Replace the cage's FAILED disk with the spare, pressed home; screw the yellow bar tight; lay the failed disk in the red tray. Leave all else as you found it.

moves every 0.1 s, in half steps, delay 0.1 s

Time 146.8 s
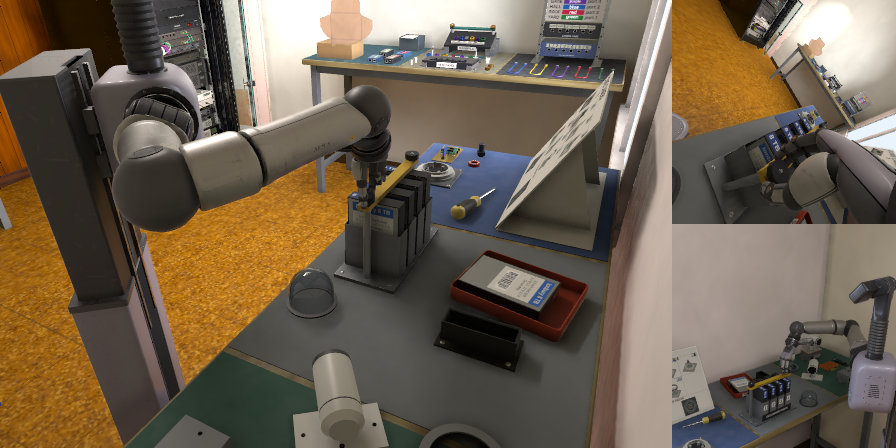C531 R511597436499600498508502600027t513520604i520559605m505559606r491534555e455556368

R498498505t500504500i500495500
R498498505502482499500t500501499i500499499m500497499
R499498503499550498500t499506498i500498499m500495499r500500498
R496498502499598498500t498509498i499497499m499494499
R497498503500626500500r500500497
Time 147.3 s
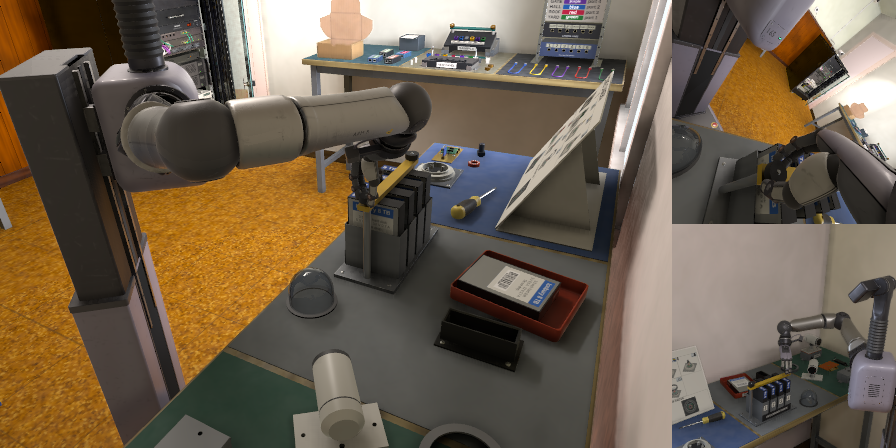C531 R512597436500600500464500593023t514521604i520556605m506557605r491534555e463548373

R498498505502638499500t501505499i500498499m500497499
R501498506502640499500t504504499m500496498r500500498
R502498506502642499500t505504499r500500498
R503498503500644500500i499499500r500500498
R503498503500644500500
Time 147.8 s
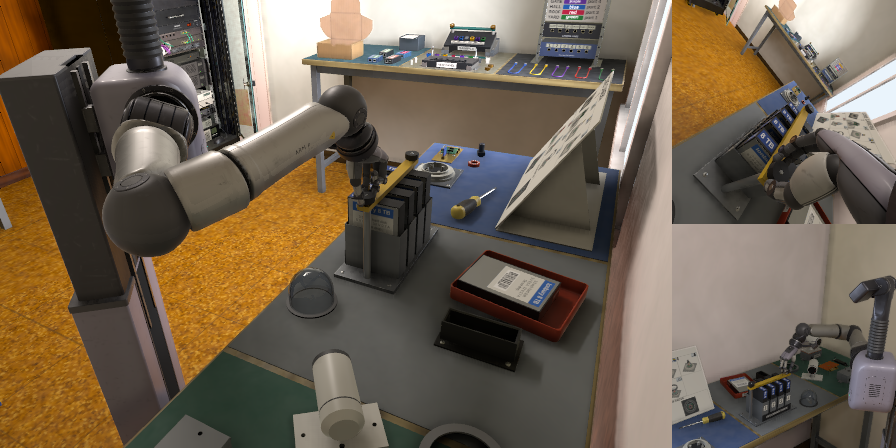C531 R511597437499600499556501583021t511523604i520555604m506558605r492534552e449567365

R504496500501644497500e534430514
R504498498501644497500t503505499m499493498r500501499
R504498498499644498500i500498500m499492498r500501498
R503498497497644499500t503506499m499493498
R501498493497644499500t501504500r500501498
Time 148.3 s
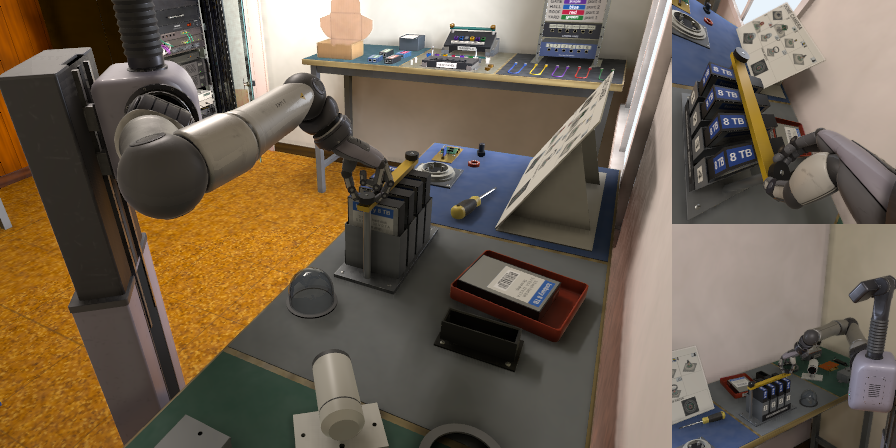C531 R511597438499600501600501493020t513525604i520554605m506560606r491535549e456552369

R499498492497644499500m499491497
R498498496497630499500t501505499m499493498e572434602
R497500497496610500500t503507499r500501499e552450589
R495500498496576502500t505507498i499500500e530462563
R492498497498544501500
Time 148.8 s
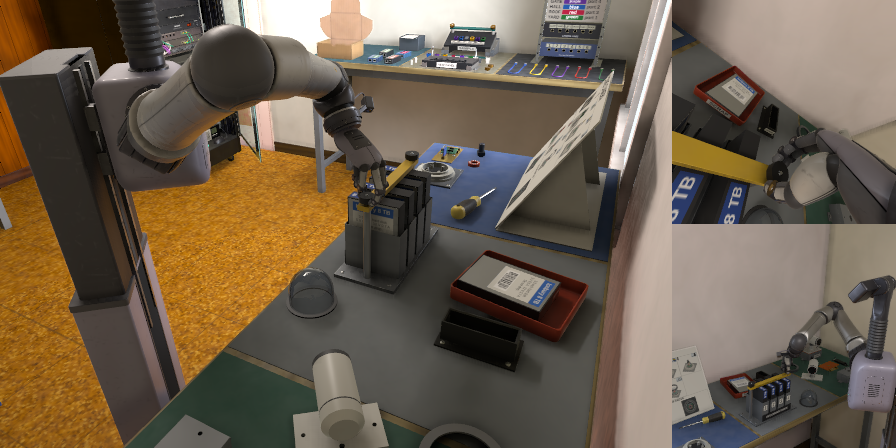C531 R512597437500600501551501414021t510522604i520553605m506558606r491536547e473531390

hold
hold
Rt506508499i499497499m500497499
hold
R499500503498504501500t506511497i499496498m500495498
